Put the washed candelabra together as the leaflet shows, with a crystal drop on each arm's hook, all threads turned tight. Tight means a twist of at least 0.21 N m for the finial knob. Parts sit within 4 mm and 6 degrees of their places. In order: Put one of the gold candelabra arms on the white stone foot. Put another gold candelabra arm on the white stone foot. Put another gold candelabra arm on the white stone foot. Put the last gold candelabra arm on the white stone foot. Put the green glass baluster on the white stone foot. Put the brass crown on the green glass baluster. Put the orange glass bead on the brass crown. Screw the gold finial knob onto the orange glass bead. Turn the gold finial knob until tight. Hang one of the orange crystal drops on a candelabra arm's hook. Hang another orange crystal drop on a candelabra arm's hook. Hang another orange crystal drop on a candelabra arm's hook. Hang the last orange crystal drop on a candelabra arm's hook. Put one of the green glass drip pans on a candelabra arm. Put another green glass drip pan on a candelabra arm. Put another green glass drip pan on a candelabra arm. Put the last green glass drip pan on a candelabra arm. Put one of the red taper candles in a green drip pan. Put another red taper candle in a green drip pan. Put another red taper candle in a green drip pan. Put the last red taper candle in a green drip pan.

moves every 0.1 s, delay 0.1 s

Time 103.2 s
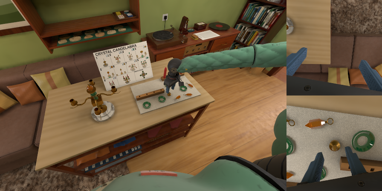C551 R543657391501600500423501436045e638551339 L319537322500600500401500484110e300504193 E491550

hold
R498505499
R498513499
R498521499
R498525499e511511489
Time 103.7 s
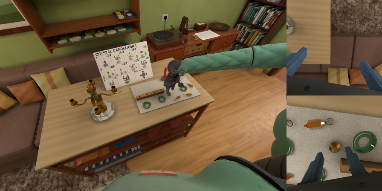C551 R543662391501600500423501436045e637553340 L319537322500600500401500484110e300504193 E491550

R498523498
R498517499
R498511499
hold
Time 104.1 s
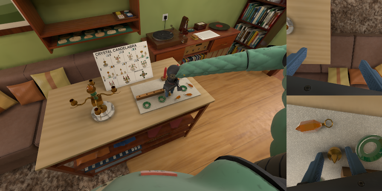C551 R543669391501600500423501436045e635555341 L319537322500600500401500484110e300504193 E491550

hold
R498501498500500500460
R498501499500500500460
R498501499499500500460
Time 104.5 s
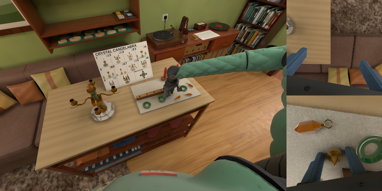C551 R543670390501600500423501436045e635555341 L319537322500600500401500484110e300504193 E491550

R498500499499500500460
hold
R498501499500500500500
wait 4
R497492499
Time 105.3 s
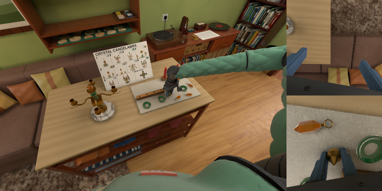C551 R543670391500600500423500436026e635555341 L319537322500600500401500484110e300504193 E491550

R495483498
R487479496
R476479494
R463476491500499500500
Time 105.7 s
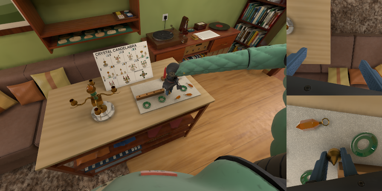C551 R540663390500600500423500436026e635553341 L319537322500600500401500484110e300504193 E491550

R453473489500497500500e495494504
R449473488499494500500e493493506
R449473488499492500500e494493505
R451473488500490500500e496494504
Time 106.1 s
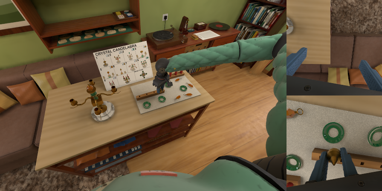C551 R521651385500600500427500432026e625549349 L319536322500600500401500484110e300504193 E491550

R451471487500490500500e495491503 Le513458513
R451472486499490500500e493490504
R450471486499489500500
R450471486500489500500
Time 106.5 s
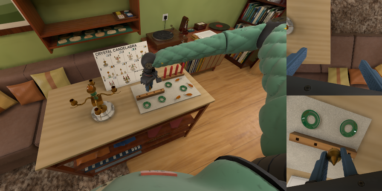C551 R499638379500600500439500421026e607542361 L319536322500600500401500484110e300504193 E491550

R451472487500490500500
R452472487500490500500
R451472486500489500500e496489501
R452473486500490500500e495488501
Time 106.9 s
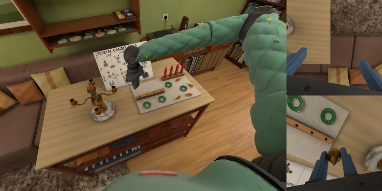C551 R482627374501600500450500413026e594539366 L319537322500600500401500484110e301504193 E491550

R451472487500490500500e497489500
R451473487499490500500e497491500
R450475485499489500500e496492500
R450474487500490500500
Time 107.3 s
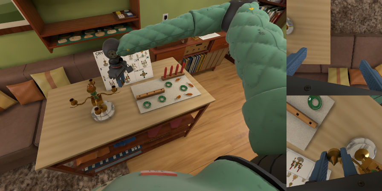C551 R462615369501600500464500407026e575532371 L319536322500600500401500484110e301504193 E491550

R450476486500490500500
R449476486500490501500
R449477485500490501500e495491499
R452480486500491500500
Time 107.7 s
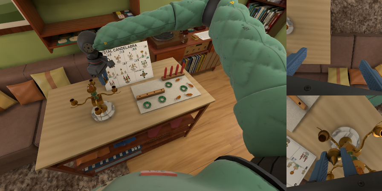C551 R441605363500600500478500402026e555528374 L320536322500600500401500484110e301503193 E491550

R456483488500492500500
R466489491500495500500
R475493494
R488497498
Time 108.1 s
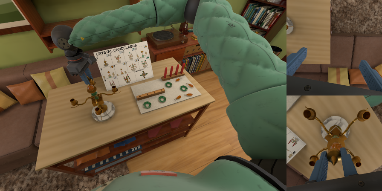C551 R425598358501600500487500401026e536524373 L320537322500600500401500484110e302503193 E491550

R495499499
hold
R499501500500499500500
hold
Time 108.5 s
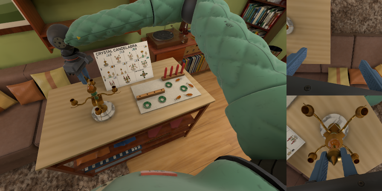C551 R423598358500600500488500401026e535524373 L320536322500600500401500484110e301503193 E491550

R498501500500500500500
R498502500
R499508500
R499514500
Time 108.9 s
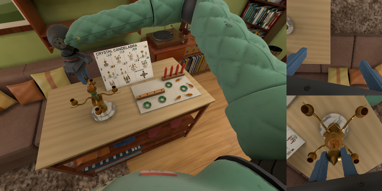C551 R423598357500600500488500401026e535524373 L320537322500600500401500484110e302503193 E491550

R499514501501500499500
R499511501
R499509500
R499508499
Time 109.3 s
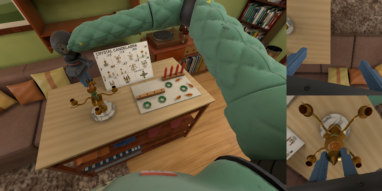C551 R423604358501600501488501401026e534527373 L320536322500600500401500484110e302503193 E491550

R499505500
R498503500
hold
hold
R498503500500521500500e543497502
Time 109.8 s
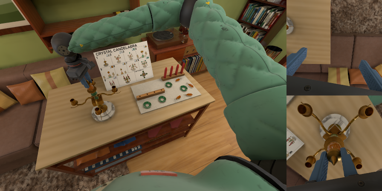C551 R423604358501600501488501401026e534528374 L320536322500600500401500484110e301503193 E491550

R498503500500543500500
R498503500500553500500e542492501
R498503500500554501500
R498503500500555500500
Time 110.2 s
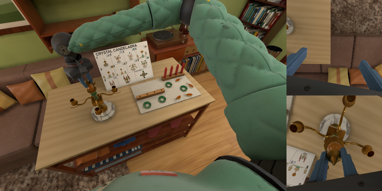C551 R423604358501600500435501424026e533525373 L320536322500600500401500484110e301503193 E491550

R498503500500554500500e541492501
R498503500501554500500
R498503500501554500500
R498503500501554500500e541491501
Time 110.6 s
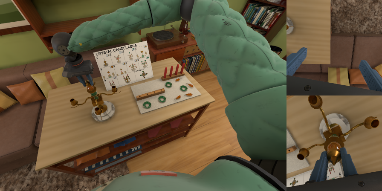C551 R423604358501600500400501491026e533522373 L320536322500600500401500484110e301503193 E491550

R498503499501555500500
R498503499501553501500e540489500
R497503499501554501500
R497503500500553500500e540488500
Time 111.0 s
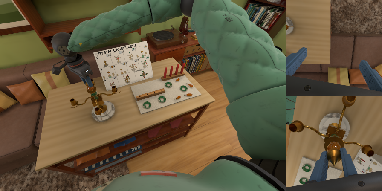C551 R424604358501600500429500571026e531516371 L320536322500600500401500484110e301503193 E491550

R497502500500555500500
R497502500501555501500
R497502500501554500500
R497502500501554500500e538484499
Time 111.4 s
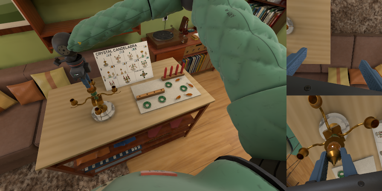C551 R423604358501600500500500600026e530512370 L320536322500600500401500484110e301503193 E491550

R497502500501553500500
R497502500501554500500
R497502501502555500500e536482497
R497502501502555500500
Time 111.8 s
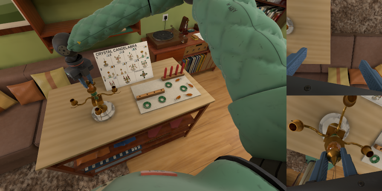C551 R423604358501600500570500571026e528506368 L320536322500600500401500484110e301503193 E491550

R497502501501553500500e534479496
R497502501501554500500
R497502501501554500500
R498502501501555500500
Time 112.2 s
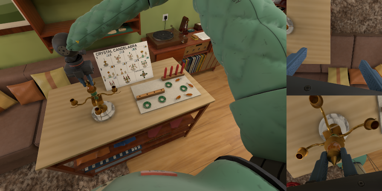C551 R423605358500600500600500502026e525498365 L320536322500600500401500484110e301503194 E491550

R498502501501551500500
R498502501500533500500
R498502501500513500500
hold
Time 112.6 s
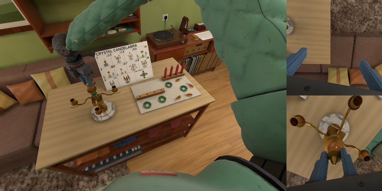C551 R424605358500600500589500455026e524494362 L320536322500600500401500484110e301503194 E491550

hold
R498502501500500500514
hold
hold
hold
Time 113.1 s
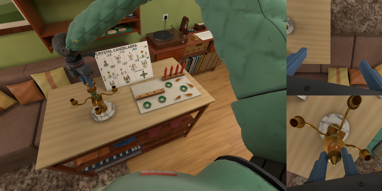C551 R423605358500600500589500455040e524494362 L320536322500600500401500484110e301503193 E491550

R499501500500499499500
R500500500500493500500
R500500500500485500500e545501507
R499501501500469500500
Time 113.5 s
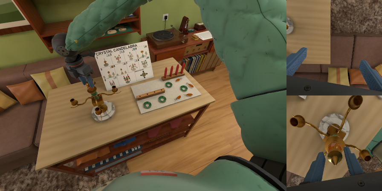C551 R424605358501600500591499459040e524494362 L320536322500600500401500484110e302503193 E491550

R498501501500455500500
R499502501500449500500
R499502501500448500500e549515511
R499501500500446500500
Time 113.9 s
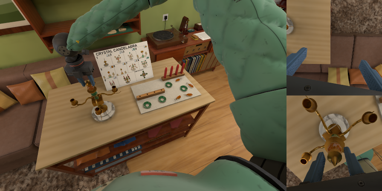C551 R424605358500600500599500514040e527500366 L320537322500600500401500484110e302503193 E491550

R498500500500447500500
R499500500500447500500
R499502500500446500500e547514509
R499502500500447500500
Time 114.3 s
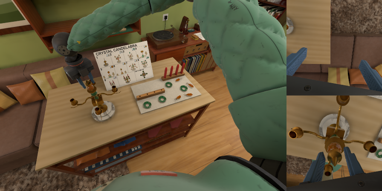C551 R424604358500600500560500580040e530507368 L320536322500600500401500484110e302503193 E491550

R498501500500447500500
R499501501500447500500
R499501501500448500500e546510506
R499502500500446500500
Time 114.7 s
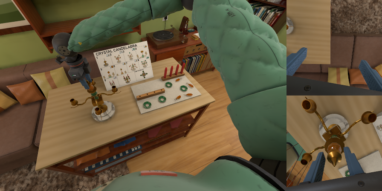C551 R423605358500600500488500599040e531513370 L320536322500600500401500484110e302503193 E491550

R498501500500447500500
R499501500500447499500
R499501500500447499500e544509505
R498501500500447500500
